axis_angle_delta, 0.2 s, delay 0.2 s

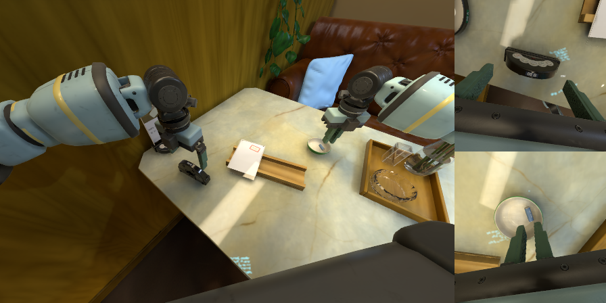R 541 -461 65, 0 0 -100, -19 -98 0, 14. L 530 44 103, 0 -1 -100, -68 -74 0, 110. Base. Head -12 49. Camera 225 -15 452, 65 -13 -75, -20 -98 0

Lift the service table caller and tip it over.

right position: 0.2 0.1 -0.6; rotation: -0.14 -0.28 0.95 0.6
left position: 0.0 0.0 0.0; rotation: 0.37 -0.51 0.77 0.1
base: 0.0 0.0 0.0
